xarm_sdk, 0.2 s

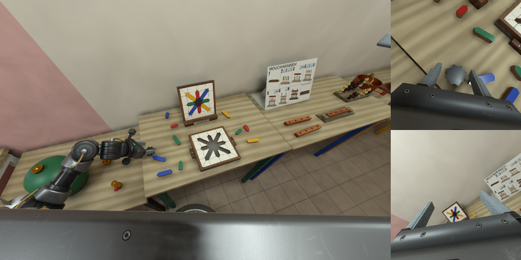R 421 -413 1367, 95 26 -16, 18 -90 -41, 110. L 473 273 846, 49 -37 -79, -60 -80 0, 66. Base. Head 1 53. Camera 124 1 1488, 60 1 -80, 2 -100 0
right.set_servo_cartesian([420.9, -413.4, 1367.0, -111.5, -64.0, -55.3])
right.set_gripper_position(850)
left.set_servo_cartesian([473.0, 272.5, 846.3, -179.9, -38.0, -36.9])
left.set_gripper_position(510)
base.move(0.0, 0.0, 0.0)
head.move(1.0, 53.5)

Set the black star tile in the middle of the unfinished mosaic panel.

right.set_servo_cartesian([420.5, -413.0, 1367.3, -111.5, -64.0, -55.3])
left.set_servo_cartesian([470.1, 270.4, 833.2, -179.9, -38.0, -36.4])
base.move(0.1, 0.0, 0.0)
